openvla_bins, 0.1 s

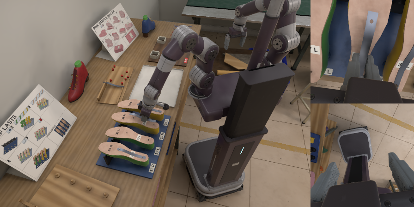R 491 -362 1408, 4 66 75, 97 -21 13, 94. L -58 78 1205, -20 59 78, 26 -73 63, 13. Base. Camera 1946, -4 -66 -75

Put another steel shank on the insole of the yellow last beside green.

128 128 128 128 128 128 255 128 129 128 128 128 128 1 128 128 128
